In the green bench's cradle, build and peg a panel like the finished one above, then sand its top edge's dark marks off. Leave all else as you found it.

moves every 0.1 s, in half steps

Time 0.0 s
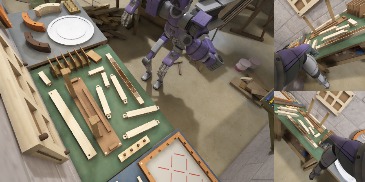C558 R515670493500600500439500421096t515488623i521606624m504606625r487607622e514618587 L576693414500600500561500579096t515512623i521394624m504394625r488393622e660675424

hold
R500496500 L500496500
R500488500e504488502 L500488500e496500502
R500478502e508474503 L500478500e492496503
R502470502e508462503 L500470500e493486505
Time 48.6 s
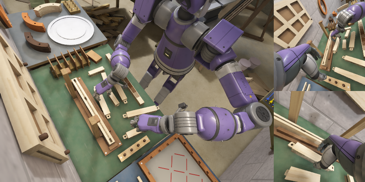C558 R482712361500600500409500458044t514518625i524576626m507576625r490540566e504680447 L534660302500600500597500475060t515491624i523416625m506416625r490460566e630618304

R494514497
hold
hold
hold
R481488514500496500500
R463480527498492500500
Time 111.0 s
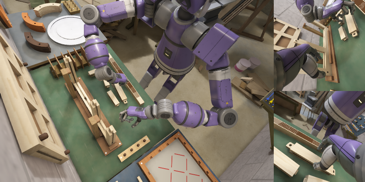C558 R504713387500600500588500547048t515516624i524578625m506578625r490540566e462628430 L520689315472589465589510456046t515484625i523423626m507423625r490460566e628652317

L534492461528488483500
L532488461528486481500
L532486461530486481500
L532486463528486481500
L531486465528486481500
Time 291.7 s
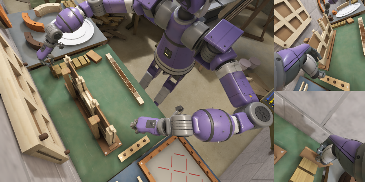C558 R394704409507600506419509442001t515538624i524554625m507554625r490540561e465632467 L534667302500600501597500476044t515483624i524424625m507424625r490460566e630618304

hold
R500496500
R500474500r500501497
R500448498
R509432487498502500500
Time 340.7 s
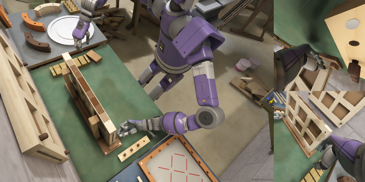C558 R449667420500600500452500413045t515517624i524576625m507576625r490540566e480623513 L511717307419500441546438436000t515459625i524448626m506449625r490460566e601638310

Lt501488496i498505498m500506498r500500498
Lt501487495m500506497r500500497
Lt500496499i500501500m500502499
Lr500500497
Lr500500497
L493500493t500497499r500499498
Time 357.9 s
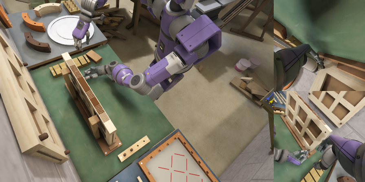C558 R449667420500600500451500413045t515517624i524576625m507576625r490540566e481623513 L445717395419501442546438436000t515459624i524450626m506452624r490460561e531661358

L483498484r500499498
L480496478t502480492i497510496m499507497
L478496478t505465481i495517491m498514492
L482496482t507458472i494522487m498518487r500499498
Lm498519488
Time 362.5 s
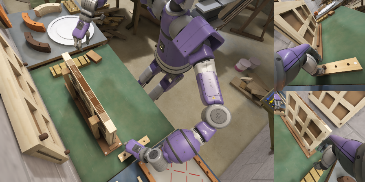C558 R449667420500600500451500413045t515517624i524576625m507576625r490540566e480623513 L529713287499600500582501443024t515473625i524433626m507434625r490460566e601629307

L500542500
L500534500
L500520500
L500506500
hold
Lt500496500i500504500m499503500
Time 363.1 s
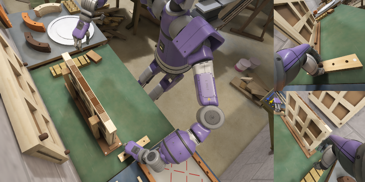C558 R449667420500600500452500413045t515517624i524576625m507576625r490540566e480623513 L529719287500600501582501443024t515473625i524433626m507434625r490460566e598634308

Lt500494500i500506500m499505500
Lt500494500i500506500
Lt500495500i500506500m500505500
Lt500495500i500506500m500505500
Lt499495500i500507500m500505500
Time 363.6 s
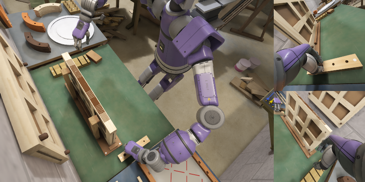C558 R449667420500600500452500413045t515517624i524576625m507576625r490540566e480623513 L529719287500600501582501443010t515466625i524441626m506441625r490460566e598634308

Lt500500499i500502499m500505500
Lt500496499i499503499m500501500
Lt501491497i499504498m500502498r500500499
Lt501489497i499505498r500500497
Lt501492498
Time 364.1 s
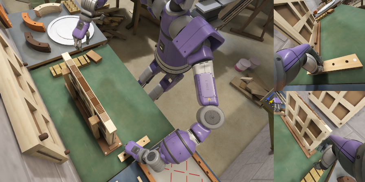C558 R449667420500600500452500413045t515517624i524576625m507576625r490540566e480623513 L529719287500600501582501443007t515465625i524443626m506442625r490460565e598634308

Lm500503499r500500497
Lr500500497
Lt501492498
Lr500500497
R498502500 L500496500r500499498
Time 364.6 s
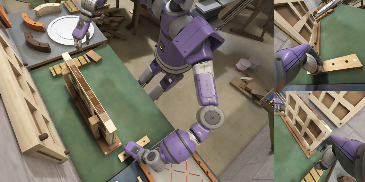C558 R449667420500600500452500413045t515517624i524576625m507576625r490540566e480623513 L529719287500600501582501443007t515465625i524443626m506442625r490460560e598634308

R486514505500490500500 L500472500r500499498
R473528512502478500500 L496448504498498502500t502491498i499505499
R466536523502470500500 L483442527493494507500m500504498r499499498
R467540531500468500500 L467446553487490515500
R474544540498468500500 L455456576484490517500t501491497
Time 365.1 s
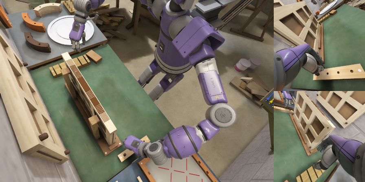C558 R442674424500600501470501405045t515517624i524576625m507576625r490540566e481624513 L525707293494600495585502447007t515465625i524443626m506442625r490458557e605625307

R484546543498468500500 L450466586484490517500i499506498
R493538531500474502500 L450474582487490515500t501490497r500499499
R498530520500480502500 L455478574489492513500i498506498
R501524512500486500500 L455482568489492513500
R501514506500492500500 L457484568491492515500
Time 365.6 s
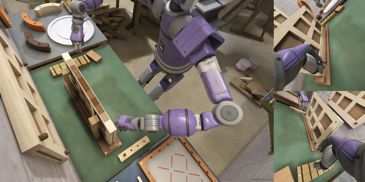C558 R440684431500600500491500400045t515517624i524576625m507576625r490540566e483627515 L512700313483597481588506454007t515465625i524443626m506442625r489457556e606622307

L457484568491494515500
L455484572488494517500e491556511
L448480582488492525500e490584523
L446478585487490531500
L443478589487492535500
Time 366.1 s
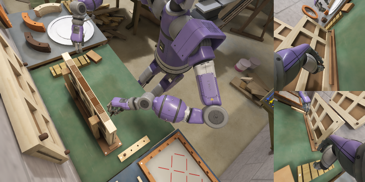C558 R440685432500600500492500400045t515517624i524576625m507576625r490540566e483627515 L498695334466589470589520458007t515465625i524443626m506442625r489457556e603639311

L444476585486492537500
L446476579488494537500
L451476578488494537500
L453476578490494537500
L453474576490494537500e478582602
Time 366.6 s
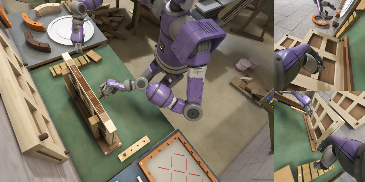C558 R440685432500600500492500400045t515517624i524576625m507576625r490540566e483627515 L483688355441569459580545461007t515465625i524443626m506442625r489457556e598669333

L451472574490496537500
L451468574492496537500
L451466576492494539500
L451464574492494539500e470542628
L449462574492494537500e455524592
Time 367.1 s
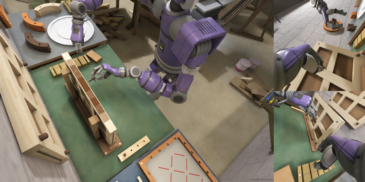C558 R441685432500600500492500400045t515517624i524576625m507576625r490540566e483627515 L469678375424542451562568461007t515465625i524443626m506442625r489457556e591685365

L447460571494494538500e434510544
L447458569494492538500e416500514
L447456567494492538500e411494512
L452460558495494534500
L455466548495496530500
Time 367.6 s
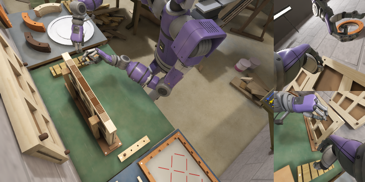C558 R440684432500600500492500400045t515517624i524576625m507576625r490540566e483627515 L454666393418513444540583461007t515465625i524443626m506442625r489457556e570685373

L461474532496496526500
L468482519496496520500
L483492506497496510500
hold
hold
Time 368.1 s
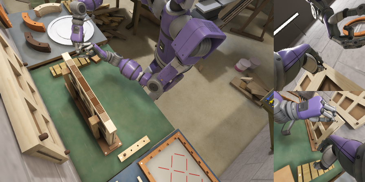C558 R440685432500600500492500400045t515517624i524576625m507576625r490540566e483627515 L448661398419499441529587459007t515465625i524443626m506442625r489457556e559682376

hold
L500500500
hold
hold
L496500496500502498500
L491500493502504498500
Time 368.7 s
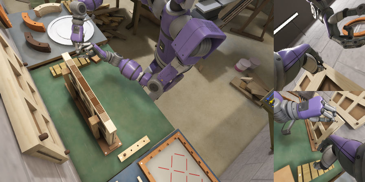C558 R440685432500600500492500400045t515517624i524576625m507576625r490540566e483627515 L448661397419500442529586459007t515465625i524443626m506442625r489457556e559682376

L489498491
L487500491
L487500491
L489500491
hold
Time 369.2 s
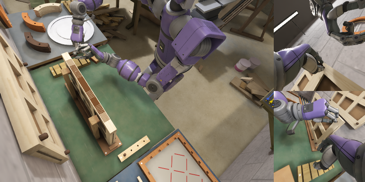C558 R440685432500600500492500400045t515517624i524576625m507576625r490540566e483627515 L444661395418501442529587460007t515465625i524443626m506442625r489457556e557681374

hold
hold
L492500495t502485495i499508497m499506497
L485500491t503480492i498511496m499509496
L481498488t503479492
L483500486i497511495
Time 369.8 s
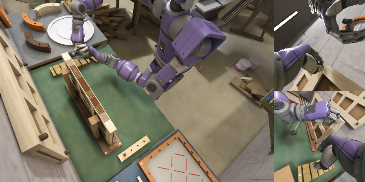C558 R441685432500600500492500400045t515517624i524576625m507576625r490540566e483627515 L442661394418500443529587460005t516463624i524443626m506443625r489457556e555680374

L487500489i497512495m500509496
hold
hold
hold
L498500496
L500500498t501485495i498509497m500507497
